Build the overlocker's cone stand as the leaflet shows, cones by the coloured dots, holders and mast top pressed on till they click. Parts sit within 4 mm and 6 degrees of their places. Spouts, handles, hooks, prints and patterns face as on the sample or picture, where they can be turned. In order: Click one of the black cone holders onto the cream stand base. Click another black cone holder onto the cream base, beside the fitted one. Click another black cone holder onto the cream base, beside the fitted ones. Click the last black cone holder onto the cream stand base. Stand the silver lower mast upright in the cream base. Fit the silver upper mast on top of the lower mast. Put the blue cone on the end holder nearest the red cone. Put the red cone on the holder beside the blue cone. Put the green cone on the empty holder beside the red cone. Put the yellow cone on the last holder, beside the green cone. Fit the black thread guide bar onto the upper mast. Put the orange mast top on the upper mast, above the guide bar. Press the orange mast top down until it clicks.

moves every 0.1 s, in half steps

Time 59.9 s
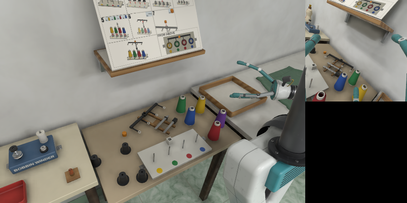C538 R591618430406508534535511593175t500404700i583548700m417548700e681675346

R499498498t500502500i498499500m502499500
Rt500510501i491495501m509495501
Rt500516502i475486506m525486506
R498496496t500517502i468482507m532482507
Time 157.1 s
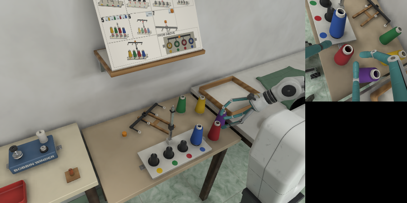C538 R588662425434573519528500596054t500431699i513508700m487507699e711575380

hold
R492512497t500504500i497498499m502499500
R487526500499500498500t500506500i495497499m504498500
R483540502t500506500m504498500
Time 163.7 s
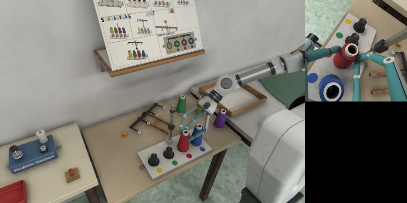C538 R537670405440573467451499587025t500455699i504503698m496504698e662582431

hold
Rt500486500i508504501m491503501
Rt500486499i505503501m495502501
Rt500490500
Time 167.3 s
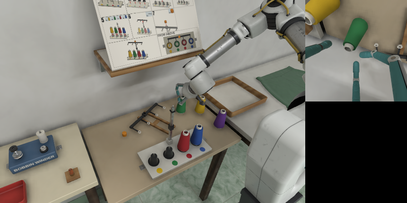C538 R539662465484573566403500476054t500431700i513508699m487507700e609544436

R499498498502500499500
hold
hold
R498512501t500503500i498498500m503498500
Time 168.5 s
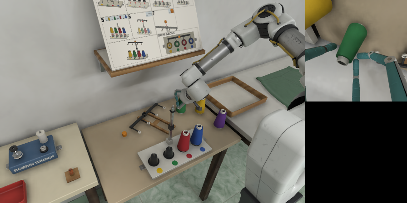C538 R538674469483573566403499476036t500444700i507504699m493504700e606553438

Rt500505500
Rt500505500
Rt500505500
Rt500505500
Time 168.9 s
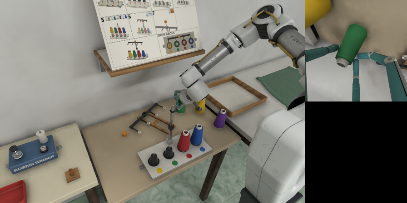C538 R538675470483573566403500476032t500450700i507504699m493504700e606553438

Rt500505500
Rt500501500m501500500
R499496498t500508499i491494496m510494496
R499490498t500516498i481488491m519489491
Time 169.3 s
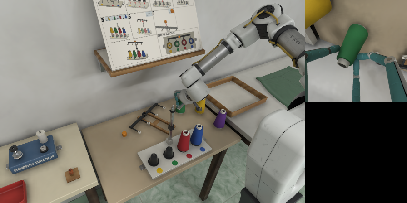C538 R538675470483573566403500476027t500453699i505504699m495503699e606553438

R498482496502500499500t500522496i476485487m524486487
R497468486504500500500
R498456470509500500500t500522497i476485488m524485488
R498452436516502501500t500521497m524485488
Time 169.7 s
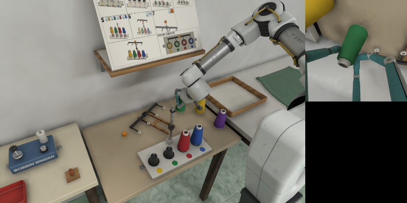C538 R538669467483571568403500476024t500455699i504504698m497503698e606551437

R498452405524504499500
R497456377530506498500
R496456366532508498500
R497454363528508497500
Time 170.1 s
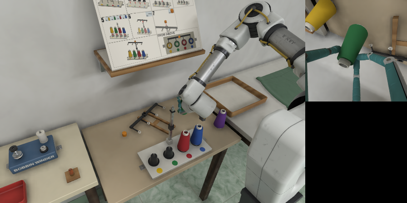C538 R538661448486559580402504480024t500455699i504504699m497503699e591551434

R499450367521510497500e390526463
R502442372511510495500e416516466
R503432378503510492500e425484457
R498424383491508491500e434432443
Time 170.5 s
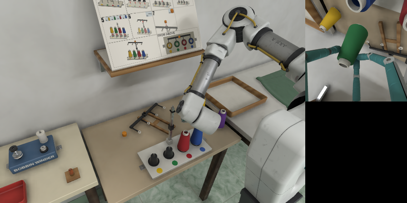C538 R539651426492555583401508485024t500455699i504504699m497503699e575553426

R488418385485506492500e443402434
R473422386481500494500e453390427
R460434386479494495500e465414437
R444454391480486496500
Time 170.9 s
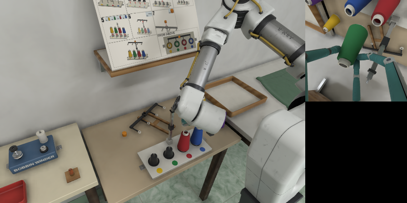C538 R535639406494564577402510483024t500455699i504504699m497503699e565536414

R436474398482478500500
R435504414484472503500
R439532430484466508500
R444564450485462510500e487552515
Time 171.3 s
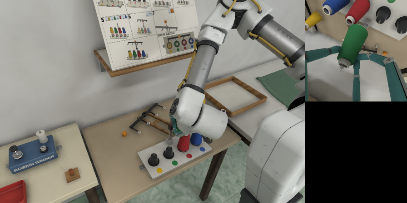C538 R524640392482570569405507469024t500455699i504504699m497503699e560535409

R454584465487462509500e489568523
R468576480490472507500e491560518
R483552488494482505500
R494526492
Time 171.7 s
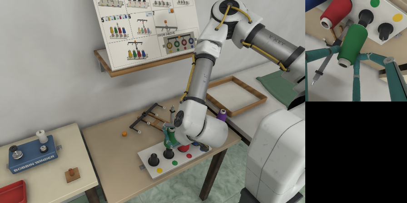C538 R517653387467573560413500451024t500455699i504504699m497503699e558545411

hold
hold
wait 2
R500500500
R499502503496500502500
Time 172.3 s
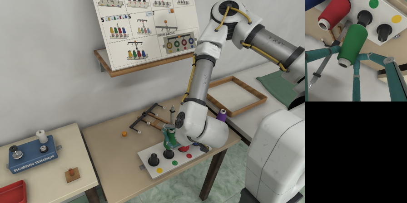C538 R517654387466573559413499451024t500455699i504504699m497503699e558545412

R499504503
R501508502496500500500
R500518500
R499528498
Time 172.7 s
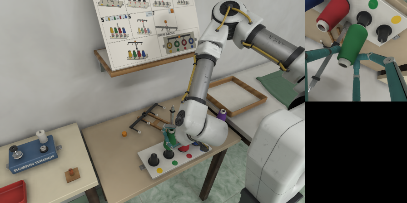C538 R517656388466574557413498451024t500455699i504504699m497503699e559546413

R499540498
R498546496
R500548496
R498544496
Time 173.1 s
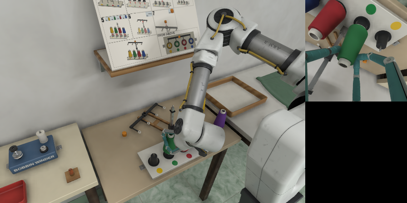C538 R517664388466575557413498451024t500455699i504504699m497503699e556552412

R501534497
R501526497
R501516497
R499510498
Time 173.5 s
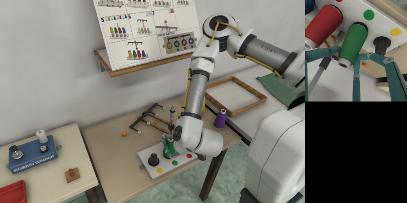C538 R517669388466575557413498451024t500455699i504504699m497503699e554556412

hold
hold
hold
R499500498t500486500i507502500m493503500
Ri508503501
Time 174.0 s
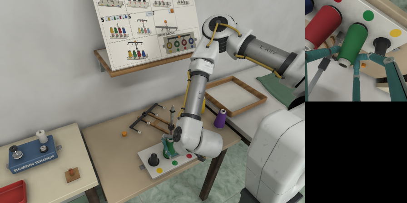C538 R517670388466575557413498451026t500453699i505503698m496503699e554557412

Rt500486500i508504501m492504501
Rt500491500i505503501m494504501
Rt500497501
Rt500501500
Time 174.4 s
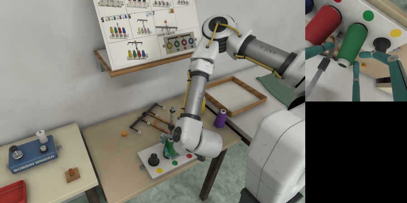C538 R517670388466575557413498451048t500438699i512507699m488507699e554557412

hold
Rt500501500
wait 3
R505488487
R514476478502504499500
R523456471505510497500
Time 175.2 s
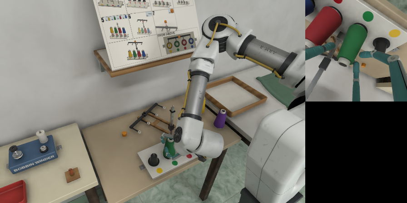C538 R518669387466575557413498451048t500439699i513507699m487508699e554556411

R530440474508520494500e482490482
R538428490515536490500
R543424515521550488500
R551434544522554491500
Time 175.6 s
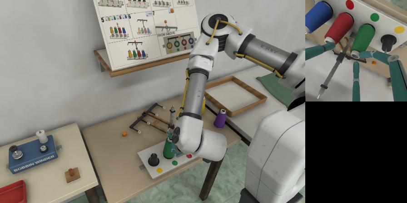C538 R525657386481571568405505468048t500439699i513507699m487508699e551554408

R556452568521552497500
R561476592518544505500
R565494609514536511500e551466540
R564508616510526515500e561462543
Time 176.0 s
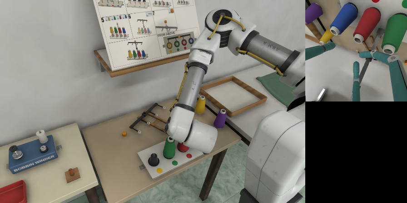C538 R536651401501563577400506496048t500439699i513507699m487508699e556551412

R562514617506522517500
R558518618503518514500
R556520622501516511500e606496570
R552518624498516505500e613498567
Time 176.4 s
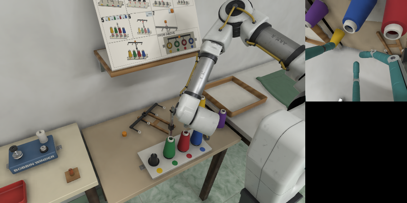C538 R546654422505562578400497508048t500439699i513507699m487508699e570546422

R548514624498516501500
R546510625496516497500e607488545
R543506624496516496500e610500542
R545506623496516496500e629526548
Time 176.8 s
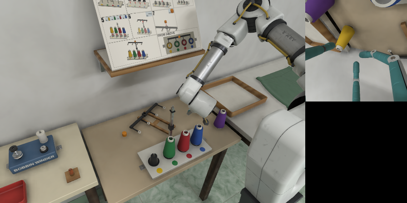C538 R555657445512563576402498518048t500439699i513507699m487508699e589545431

R546508620496516497500e635550547
R546514607499514498500e609554536
R538518586502510499500
R524518553502506499500
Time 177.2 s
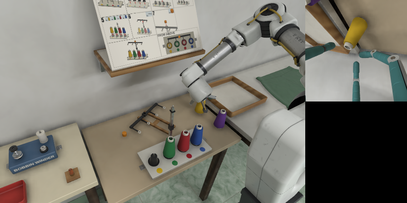C538 R563660464520564574404500527048t500439699i513507699m487508699e608552438

R510514524
R502508508
hold
hold
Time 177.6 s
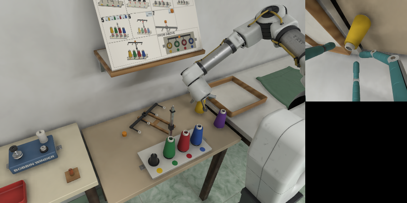C538 R565662468521564574404500528048t500439699i513507699m487508699e609554438

hold
Rt500491500i497498500m504497500
hold
hold
hold
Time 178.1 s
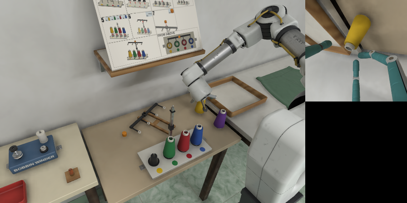C538 R565662468521564574404500528048t500431699i510506699m491505699e609554438

hold
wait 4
R499510503t500505500i497499500m502499500e514522506
R502524508e520544508
R504540513t500505500i498499500e518552509
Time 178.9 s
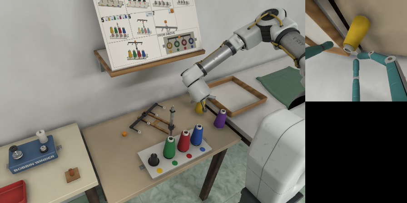C538 R565665469521564574404500528042t500435699i507505699m492504699e611557439

R504544518t500505500
R503540516t500505500
R504536512t500505500
R502528508t500505500
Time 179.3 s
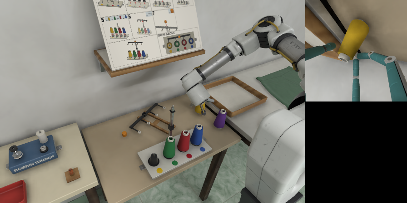C538 R565671472521564574404500528038t500441699i507504699m493504699e611563440

R501522506t500505500
Rt500505500
Rt500505500
Rt500505500
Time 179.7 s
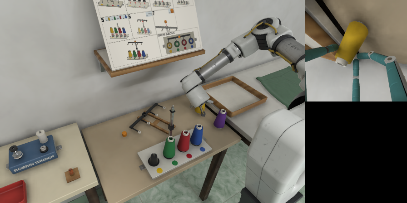C538 R566674473521564574404500528034t500448699i507504699m493504699e611565440

R501498497t500505500
Rt500505500
Rt500505500
Ri496497499m504498499
R499496498t500511498i486491494m513492494
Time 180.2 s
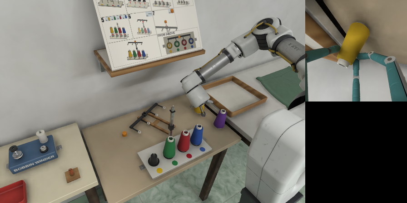C538 R566675473521564574404500528030t500453699i507505699m493504699e611565440

R499490498t500519497i478486489m522487489
R499482494500502500500t500522496i477486487m523487488
R500464482501508502500t500522496i476485487m524486488
R503450465500518504500t500522497
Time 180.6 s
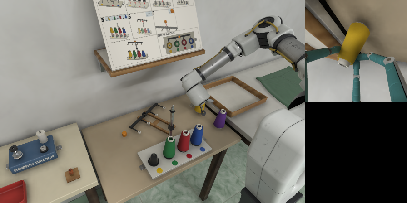C538 R566671471523564573405499530024t500455698i504504698m497503698e611564440

R509440437501534506500
R516438410500548509500
R517438389502560513500
R518440382503566514500e471496496
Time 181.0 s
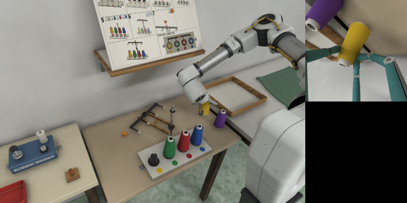C538 R569662459536566566415494552024t500455699i504504698m497503698e609561439

R518444378503570514500e461474493
R516446378501570515500e455460486
R512448380501572515500
R509452382502572517500
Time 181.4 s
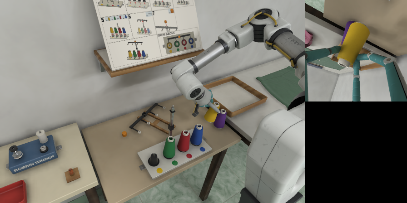C538 R574652434554571545448486584024t500455699i504504698m497503698e602557438

R504456386502572517500e500492500
R501460393501572520500e507494501
R493464396501572520500
R487470402501572520500
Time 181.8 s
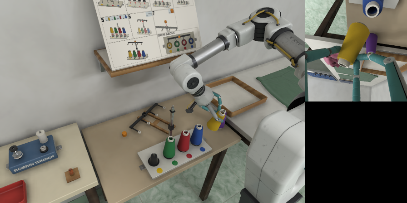C538 R574646414560577521490482598024t500455699i504504698m497503698e603556438

R479474408501570520500
R473478413502570521500
R466482418502570521500
R460484424502570521500
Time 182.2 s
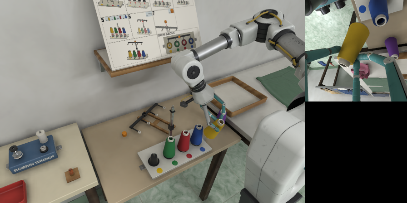C538 R570644397553585498533482593024t500455699i504504698m497503698e606558439

R452488430499570521500e524506504
R445490433499570521500
R440490438499570521500
R436490442496572520500
